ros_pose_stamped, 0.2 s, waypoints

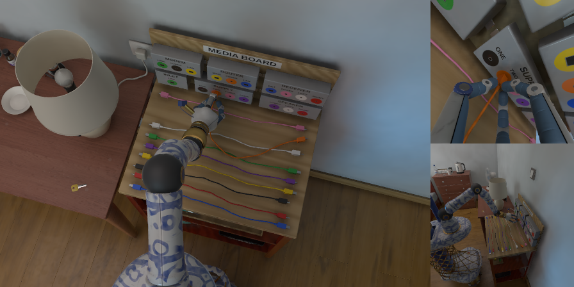R 733 -18 847, 87 -17 -46, 5 -90 43, 13, tips 0 -18 146, 7 4 141, -14 11 145. Base. Camera 92 -105 2248, 33 4 -94, 12 -99 0
pose: {position: {x: 0.7326, y: -0.0183, z: 0.8474}, orientation: {x: 0.844, y: 0.133, z: 0.488, w: 0.177}}
gripper: {position: 0.0127}
thumb: {thumb_x: 0.0000, thumb_y: -0.0178, thumb_z: 0.1457}
index: {index_x: 0.0067, index_y: 0.0036, index_z: 0.1410}
middle: {middle_x: -0.0141, middle_y: 0.0106, middle_z: 0.1450}
base: {forward: 0.0000, left: 0.0000, turn_left: 0.000}

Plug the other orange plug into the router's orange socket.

pose: {position: {x: 0.6936, y: -0.0131, z: 0.8694}, orientation: {x: 0.824, y: 0.162, z: 0.515, w: 0.172}}
gripper: {position: 0.0222}
thumb: {thumb_x: 0.0000, thumb_y: -0.0194, thumb_z: 0.1462}
index: {index_x: 0.0160, index_y: 0.0091, index_z: 0.1459}
middle: {middle_x: -0.0164, middle_y: 0.0105, middle_z: 0.1461}
base: {forward: 0.0006, left: 0.0003, turn_left: 0.000}
